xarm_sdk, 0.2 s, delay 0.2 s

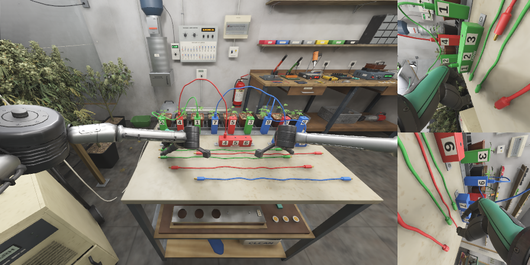R 579 -397 53, 0 -71 -71, 100 1 0, 12, tips 15 28 125, 16 66 125, 6 44 74, -10 40 66, -22 39 60. L 577 153 50, -2 71 -70, -100 -3 -1, 12, tips 15 -28 124, 15 -66 126, 7 -43 74, -10 -40 66, -21 -39 59. Base. Head 0 28. Camera 149 0 450, 81 0 -58, 0 -100 0
right.set_servo_cartesian([579.4, -396.6, 52.7, -179.7, 45.1, 90.7])
right.set_gripper_position(105)
right.move_thumb(15.0, 28.0, 124.7)
right.move_index(15.6, 66.1, 125.5)
right.move_middle(6.1, 43.6, 73.8)
right.move_ring(-10.1, 39.9, 66.1)
right.move_little(-21.6, 39.1, 59.9)
left.set_servo_cartesian([576.7, 152.5, 49.5, -179.5, 45.5, -87.8])
left.set_gripper_position(109)
left.move_thumb(14.5, -27.6, 124.0)
left.move_index(15.0, -66.5, 125.7)
left.move_middle(6.6, -43.4, 74.0)
left.move_ring(-9.6, -40.2, 66.3)
left.move_little(-21.1, -38.9, 59.4)
base.move(0.0, 0.0, 0.0)
head.move(-0.1, 28.2)

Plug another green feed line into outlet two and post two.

right.set_servo_cartesian([576.6, -395.4, 22.0, -179.7, 45.1, 91.2])
right.set_gripper_position(103)
right.move_thumb(15.1, 28.0, 124.8)
right.move_index(16.3, 66.3, 125.2)
right.move_middle(6.5, 43.0, 74.1)
right.move_ring(-10.1, 39.8, 66.1)
right.move_little(-21.4, 39.1, 59.9)
left.set_servo_cartesian([575.7, 151.7, 14.5, -179.6, 45.5, -87.2])
left.set_gripper_position(108)
left.move_thumb(14.1, -27.5, 124.2)
left.move_index(15.0, -66.5, 125.3)
left.move_middle(6.3, -43.2, 74.0)
left.move_ring(-9.6, -40.2, 65.6)
left.move_little(-20.8, -38.8, 59.4)
base.move(0.1, -0.1, 0.0)
